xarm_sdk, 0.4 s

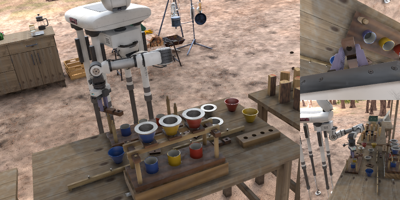R 483 -315 234, 0 0 -100, -39 92 0, 27. Base. Camera 1960 -832 1010, -79 43 -45, 53 84 -12
arm.set_servo_cartesian([482.9, -315.0, 233.6, 179.9, -0.1, -157.0])
arm.set_gripper_position(208)
base.move(0.0, 0.0, 0.0)

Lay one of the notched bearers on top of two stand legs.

arm.set_servo_cartesian([442.3, -289.2, 229.2, 180.1, 0.1, -182.9])
arm.set_gripper_position(138)
base.move(0.0, 0.2, 0.0)
